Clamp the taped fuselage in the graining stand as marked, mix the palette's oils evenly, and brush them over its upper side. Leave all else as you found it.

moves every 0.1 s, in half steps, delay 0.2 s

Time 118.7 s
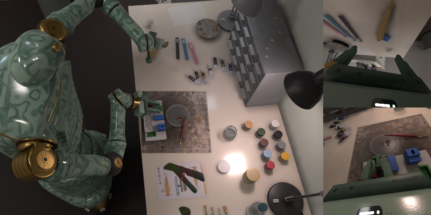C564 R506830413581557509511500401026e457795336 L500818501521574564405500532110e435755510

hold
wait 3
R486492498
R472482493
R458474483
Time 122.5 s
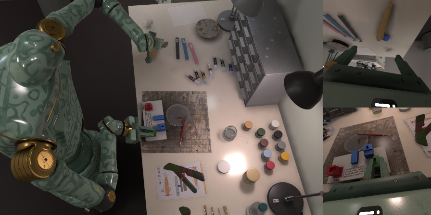C564 R499832383583555509511500401015e453799305 L500818501521574564405500532110e435755510

hold
hold
hold
R500516500 L500516502502500498460
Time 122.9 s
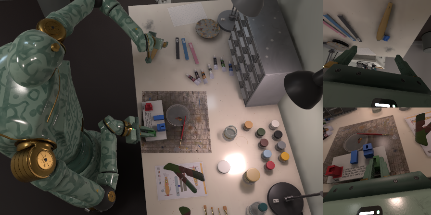C564 R499832383582556509511500401015e453799305 L500818501521574564405500532110e435755510

R500504500500500504513 L496532504506500498460
R500502500 L492540504510500498460
R502492500 L490540502510500496464e510516490
R498478500 L490538502510498496500
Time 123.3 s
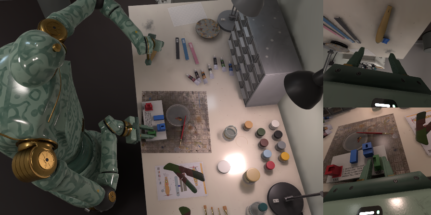C564 R499833383581557509511500401028e452799305 L499822501522572566405500532062e435757509

R500464504500500500503 L492532504508500498500
R503458526500498502500e513496526 L494520502
R505462550500498504500e515496554
R510484572498500506500e512500576
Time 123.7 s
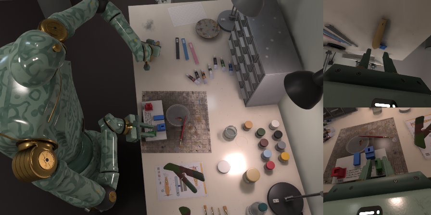C564 R499827384581558510512500401031e453799306 L498830502523567570405500532035e437760507

R510504582498500506500e508498584
R508516564e505496562
R503518534500500502500
R500512514
